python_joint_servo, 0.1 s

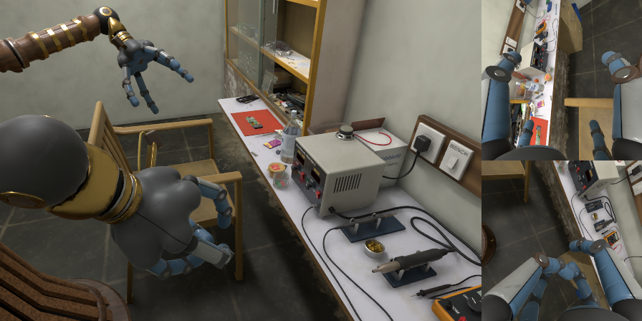R joints 16 -15 7 116 30 -75 41, 545 -309 236, 55 26 -79, 44 -90 1, 0, tips 0 17 148, 34 0 181, 0 31 179, -34 0 181. L joints 12 -10 20 111 55 -91 10, 530 286 281, 49 -61 -62, -80 -60 -5, 195, tips 0 110 179, 110 0 179, 0 -110 179, -110 0 179. Torso joints 626. Camera 496 -652 609, 24 80 -55, 96 -29 0
right.servo_j([0.271, -0.265, 0.125, 2.027, 0.517, -1.310, 0.711])
right.gripper.move(0.000)
right.move_thumb(0.000, 0.017, 0.148)
right.move_index(0.034, 0.000, 0.181)
right.move_middle(0.000, 0.031, 0.179)
right.move_ring(-0.034, 0.000, 0.181)
left.servo_j([0.202, -0.182, 0.351, 1.935, 0.958, -1.580, 0.179])
left.gripper.move(0.195)
left.move_thumb(0.000, 0.110, 0.179)
left.move_index(0.110, 0.000, 0.179)
left.move_middle(0.000, -0.110, 0.179)
left.move_ring(-0.110, 0.000, 0.179)
torso.move(0.626)

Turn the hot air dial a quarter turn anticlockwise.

right.servo_j([0.271, -0.267, 0.125, 2.034, 0.516, -1.314, 0.714])
right.move_thumb(0.000, 0.029, 0.133)
right.move_index(0.025, 0.000, 0.179)
right.move_middle(0.000, 0.019, 0.174)
right.move_ring(-0.025, 0.000, 0.179)
left.servo_j([0.207, -0.181, 0.348, 1.939, 0.958, -1.585, 0.182])
torso.move(0.622)
